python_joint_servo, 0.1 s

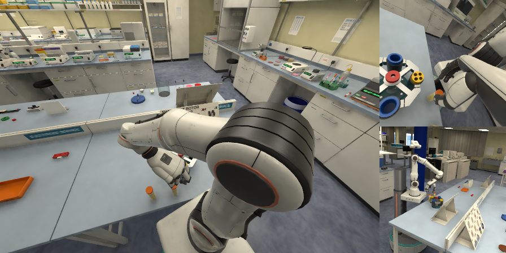R joints -23 -8 133 -46 111 131, 292 32 171, 0 -1 -100, -78 -62 0, 54, tips 21 29 176, 34 104 178, 9 104 178, -14 56 89, -30 55 82. Torso joints 537. Base. Camera 11 115 759, 63 -37 -68, -50 -86 0
arm.servo_j([-0.395, -0.138, 2.319, -0.807, 1.939, 2.291])
arm.gripper.move(0.054)
arm.move_thumb(0.021, 0.029, 0.176)
arm.move_index(0.034, 0.104, 0.178)
arm.move_middle(0.009, 0.104, 0.178)
arm.move_ring(-0.014, 0.056, 0.089)
arm.move_little(-0.030, 0.055, 0.082)
torso.move(0.537)
base.move(0.000, 0.000, 0.000)

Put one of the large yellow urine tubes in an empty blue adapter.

arm.servo_j([-0.439, -0.141, 2.340, -0.753, 1.925, 2.333])
arm.move_ring(-0.014, 0.056, 0.091)
arm.move_little(-0.030, 0.055, 0.085)
